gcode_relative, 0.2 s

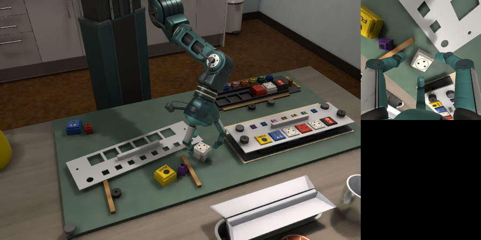R 407 -157 815, 0 0 -100, 0 100 0, 72, tips 0 -44 153, 38 22 152, -38 22 153. Base. Camera 827 -754 1457, -51 61 -61, 77 64 -1

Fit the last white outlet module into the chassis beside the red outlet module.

G91 G1 X1.8 Y-0.3 Z-9.1 A0.0 B0.0 C0.0 S58.7
M100 (thumb) 0.0 8.6 0.0
M100 (index) -7.4 -4.2 -0.1
M100 (middle) 8.0 -4.6 0.6
